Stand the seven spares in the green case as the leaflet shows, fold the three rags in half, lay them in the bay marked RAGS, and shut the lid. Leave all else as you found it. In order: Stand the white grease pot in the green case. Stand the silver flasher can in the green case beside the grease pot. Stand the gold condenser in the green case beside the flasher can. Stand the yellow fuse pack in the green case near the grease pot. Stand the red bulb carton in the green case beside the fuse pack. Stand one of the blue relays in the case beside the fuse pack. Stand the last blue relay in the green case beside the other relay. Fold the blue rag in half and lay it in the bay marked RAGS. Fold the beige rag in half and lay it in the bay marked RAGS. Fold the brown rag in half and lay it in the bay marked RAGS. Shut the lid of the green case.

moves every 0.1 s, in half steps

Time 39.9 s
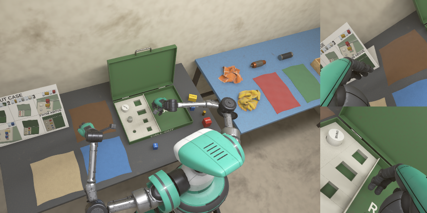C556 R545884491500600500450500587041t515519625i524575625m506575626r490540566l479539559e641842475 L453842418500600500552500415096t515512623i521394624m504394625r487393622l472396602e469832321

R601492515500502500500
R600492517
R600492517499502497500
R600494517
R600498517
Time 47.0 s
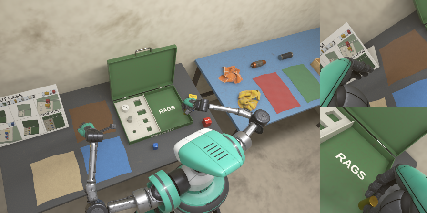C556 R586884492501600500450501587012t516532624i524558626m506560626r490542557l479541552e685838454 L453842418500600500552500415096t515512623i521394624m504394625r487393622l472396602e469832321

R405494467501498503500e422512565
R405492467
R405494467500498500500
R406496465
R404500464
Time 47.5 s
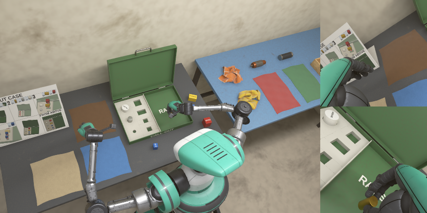C556 R562882483501600500449501586012t516532624i524558626m506560626r490542557l479541552e662841469 L453842418500600500552500415096t515512623i521394624m504394625r487393622l472396602e469832321

R404504464
R404506464
R407506464502498501500
R407506464
R406506465
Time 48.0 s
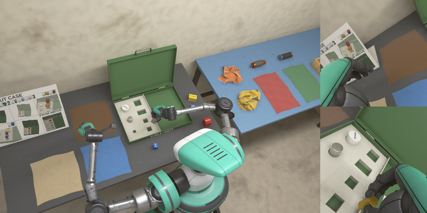C556 R538884474501600500448500586012t516532624i524558626m506560626r490542557l479541552e636844475 L453842418500600500552500415096t515512623i521394624m504394625r487393622l472396602e469832321

R404506464
R404506464499498502500t500508498m500495498
R409506465t500509497i499496498l500501499
R418510468t500510497i499495498m500494497r500501499
R430516473
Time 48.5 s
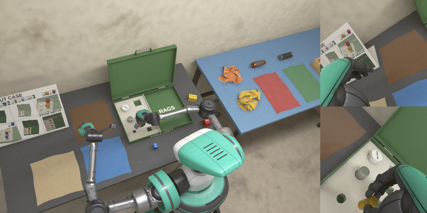C556 R515886466501600500448501585011t516533624i524558625m506560626r490543557l478542552e611844472 L452842418500600500552500415096t515512623i521394624m504394625r487393622l472396602e469832321

R451524481
R470532488r500500499
R485534493t499508498i500497499
R491532495t499506498m500496498
R493522496r500500501
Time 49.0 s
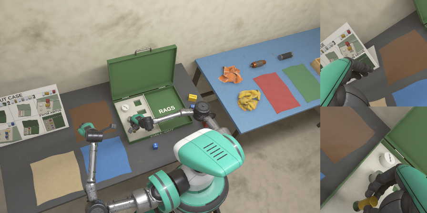C556 R508894464500600500448500585012t515532624i524558625m507560626r490543556l478542551e603847469 L453842418500600500552500415096t515512623i521394624m504394625r487393622l472396602e469832321

R495516497t500507498i499498499
R497508498
hold
hold
hold
R500500500502500497500
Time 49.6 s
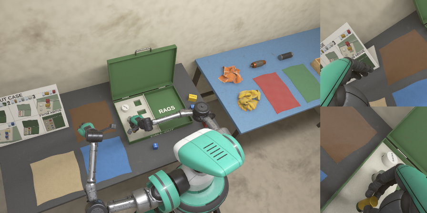C556 R508896463500600500448500585012t515532624i524558625m507560625r490543557l478542551e603848468 L453842418500600500552500415096t515512623i521394624m504394625r487393622l472396602e469832321

R501502498505500491500
R501506498505500491500
R501508498
R502510501501500498500
R501510498
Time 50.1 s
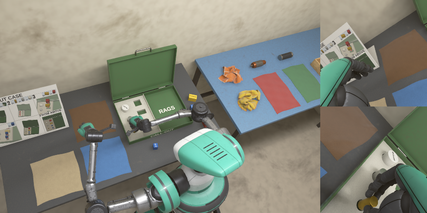C556 R508898463505600503448500585012t515532624i524558625m507560625r490543557l478542551e601848467 L453842418500600500552500415096t515512623i521394624m504394625r487393622l472396602e469832321

R501510498
R500510500
R500510500
R500510500
R500510500
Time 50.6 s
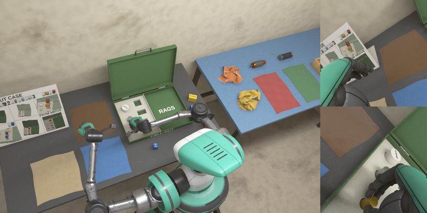C556 R508901463505600503448500585012t515532624i524558625m507560625r490543557l478542551e600849467 L453842418500600500552500415096t515512623i521394624m504394625r487393622l472396602e469832321

R500510500
R500508500
R500500500
Rt501509498i500497499m499495498
Rr500500499
